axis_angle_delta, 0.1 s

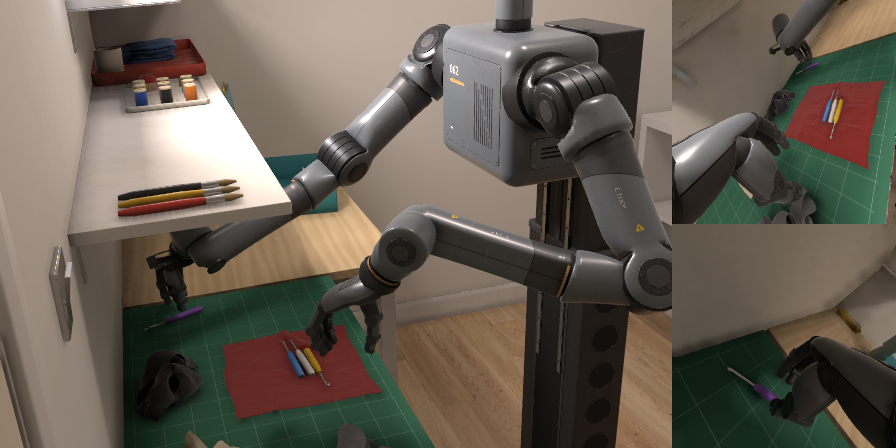R 683 -301 826, -2 0 -100, 33 -94 -1, 30, tips 16 23 123, 26 70 124, 6 70 124, -15 70 121. L 438 193 944, 0 0 -100, -80 60 0, 50, tips 17 -13 124, 27 -80 125, 6 -80 125, -16 -80 121. Base. Camera 732 1206 1581, -25 -89 -38, -95 29 -6

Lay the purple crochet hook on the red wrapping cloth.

right position: -0.1 0.0 0.0; rotation: -0.63 -0.76 -0.17 0.1; thumb: 0.0 0.0 0.0; index: 0.0 0.0 0.0; middle: 0.0 0.0 0.0; ring: 0.0 0.0 0.0
left position: -0.1 0.0 0.0; gripper: 5.0; thumb: 0.0 0.0 0.0; index: 0.0 -0.1 0.0; middle: 0.0 0.0 0.0; ring: 0.0 0.0 0.0
base: 0.0 0.0 0.0
